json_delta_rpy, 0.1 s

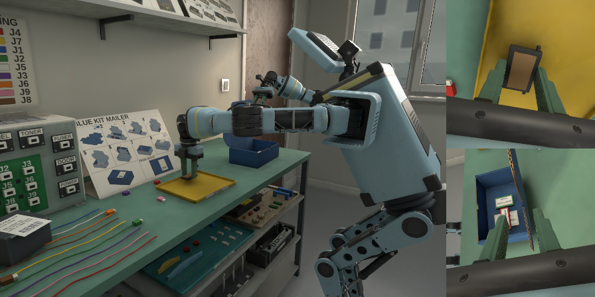R 619 -143 259, -2 77 -64, 100 2 -1, 33. L 593 442 38, 1 1 -100, -100 -5 -1, 37. Base. Camera -158 1274 441, 56 -79 -26, -82 -58 0

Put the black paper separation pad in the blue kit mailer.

{"left": {"position": {"x": -2.7, "y": -9.3, "z": 17.2}, "rotation": {"roll": 0.0, "pitch": -0.1, "yaw": 2.8}, "grip": 0.00}}
